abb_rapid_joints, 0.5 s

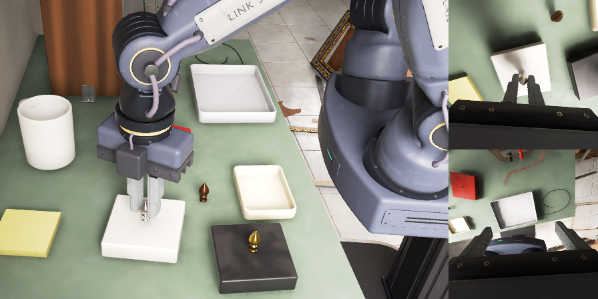R joints -28 20 3 70 -18 100 29, 434 -111 1115, 0 0 -100, 0 -100 0, 110. L joints -10 33 -31 88 -4 58 55, 498 339 856, 0 0 -100, -94 35 0, 15. Torso joints 418. Camera 432 850 1320, -5 -81 -58, -100 0 9
T_ROB_R: MoveAbsJ [-27.7,19.9,2.8,70.2,-18.5,99.9,28.9], vmax, fine, tool0;
T_ROB_R: g_MoveTo 110.0;
T_ROB_L: MoveAbsJ [-9.5,32.6,-31.1,87.6,-3.7,57.6,54.5], vmax, fine, tool0;
T_ROB_L: g_MoveTo 14.8;
Set_torso [417.9];

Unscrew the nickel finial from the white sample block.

T_ROB_L: MoveAbsJ [-19.6,37.3,-47.8,87.6,9.2,58.0,114.3], vmax, fine, tool0;
T_ROB_L: g_MoveTo 11.6;
